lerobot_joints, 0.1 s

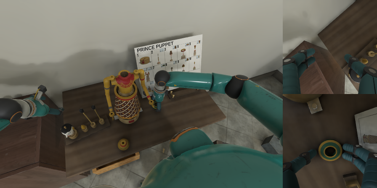R joints 76 25 -71 80 -112 83 -105, 465 -10 15, 0 0 -100, 99 -10 0, 60, tips 0 -40 139, 12 37 139, -12 37 138. L joints 68 114 -80 118 -103 31 -89, 443 486 188, 56 1 -83, -46 -82 -32, 72, tips 0 45 146, 12 -44 147, -12 -44 146. Torso joints 471. Base. Camera 87 169 709, 55 -13 -82, -18 -98 3
{"right_j1.pos": 75.6, "right_j2.pos": 25.3, "right_j3.pos": -71.3, "right_j4.pos": 80.5, "right_j5.pos": -111.6, "right_j6.pos": 83.4, "right_j7.pos": -104.6, "right_grip.pos": 48, "right_thumb_x.pos": 0.0, "right_thumb_y.pos": -40.0, "right_thumb_z.pos": 139.1, "right_index_x.pos": 11.5, "right_index_y.pos": 37.3, "right_index_z.pos": 138.6, "right_middle_x.pos": -11.5, "right_middle_y.pos": 36.8, "right_middle_z.pos": 138.3, "left_j1.pos": 68.4, "left_j2.pos": 113.7, "left_j3.pos": -80.1, "left_j4.pos": 118.2, "left_j5.pos": -102.8, "left_j6.pos": 31.3, "left_j7.pos": -88.9, "left_grip.pos": 57, "left_thumb_x.pos": 0.0, "left_thumb_y.pos": 44.7, "left_thumb_z.pos": 145.7, "left_index_x.pos": 11.5, "left_index_y.pos": -44.0, "left_index_z.pos": 146.7, "left_middle_x.pos": -11.5, "left_middle_y.pos": -43.9, "left_middle_z.pos": 146.4, "t1.pos": 470.8, "forward.pos": 0.0, "left.pos": 0.0, "turn_left.pos": 0.0}

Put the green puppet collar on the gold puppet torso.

{"right_j1.pos": 75.3, "right_j2.pos": 25.1, "right_j3.pos": -71.5, "right_j4.pos": 80.0, "right_j5.pos": -111.9, "right_j6.pos": 82.8, "right_j7.pos": -104.8, "right_grip.pos": 43, "right_thumb_x.pos": 0.0, "right_thumb_y.pos": -37.1, "right_thumb_z.pos": 134.7, "right_index_x.pos": 11.5, "right_index_y.pos": 33.3, "right_index_z.pos": 131.6, "right_middle_x.pos": -11.5, "right_middle_y.pos": 32.8, "right_middle_z.pos": 131.3, "left_j1.pos": 68.4, "left_j2.pos": 113.7, "left_j3.pos": -80.1, "left_j4.pos": 118.2, "left_j5.pos": -102.8, "left_j6.pos": 31.3, "left_j7.pos": -88.9, "left_grip.pos": 57, "left_thumb_x.pos": 0.0, "left_thumb_y.pos": 45.0, "left_thumb_z.pos": 145.7, "left_index_x.pos": 11.5, "left_index_y.pos": -44.4, "left_index_z.pos": 146.7, "left_middle_x.pos": -11.5, "left_middle_y.pos": -43.7, "left_middle_z.pos": 147.0, "t1.pos": 470.8, "forward.pos": 0.0, "left.pos": 0.2, "turn_left.pos": 0.0}
